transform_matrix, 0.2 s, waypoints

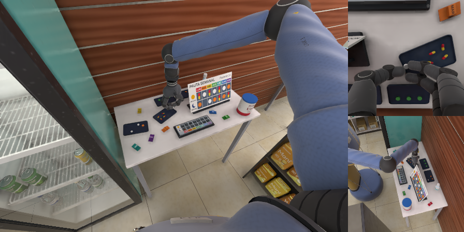R 795 -153 39, 1 -1 -100, -13 99 -1, 2, tips 0 -13 158, 15 13 160, -15 9 159. Base. Camera 135 -21 685, 66 -14 -74, -21 -98 0
matrix: -0.991 -0.131 0.013 0.795 -0.131 0.991 -0.008 -0.153 -0.012 -0.009 -1.000 0.039; gripper: 0.002; thumb: 0.000 -0.013 0.158; index: 0.015 0.013 0.160; middle: -0.015 0.009 0.159
base: 0.000 0.000 0.000

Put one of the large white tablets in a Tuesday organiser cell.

matrix: -0.988 -0.157 0.004 0.741 -0.157 0.988 -0.004 -0.161 -0.003 -0.005 -1.000 0.040; gripper: 0.000; thumb: 0.000 -0.012 0.158; index: 0.015 0.011 0.159; middle: -0.015 0.010 0.159
